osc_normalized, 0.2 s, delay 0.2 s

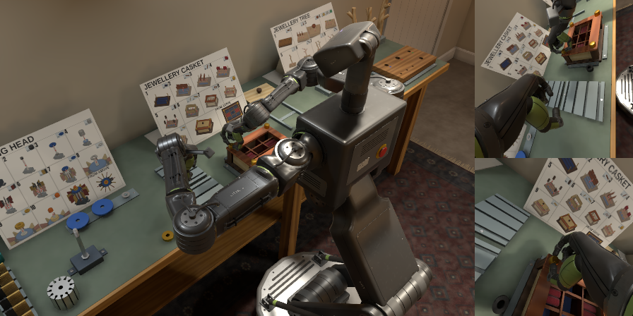R 430 89 81, 1 7 -100, 100 -3 0, 7, tips 16 31 107, 20 62 108, 6 45 63, -10 42 56, -22 42 51. L 353 323 158, 0 -1 -100, -64 77 -1, 16, tips 17 -25 107, 18 -69 107, 6 -43 74, -10 -41 66, -21 -39 60. Base. Camera -510 877 1125, 56 -49 -67, -66 -75 -1

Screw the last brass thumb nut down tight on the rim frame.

[-0.005, 0.001, -0.004, 0.009, 0.020, -0.313, 1.00, 0.000, 0.000, 0.000, 0.000, 0.000, 0.000, 0.000, 0.000, 0.000, 0.000, 0.000, 0.000, 0.000, 0.000, 0.000, 0.000, 0.000, 0.000, 0.000, 0.000, 0.000, 0.67, 0.000, 0.000, 0.000, 0.000, 0.000, 0.000, 0.000, 0.000, 0.000, 0.000, 0.000, 0.000, 0.000, 0.000, 0.000, 0.000, 0.000, 0.000]
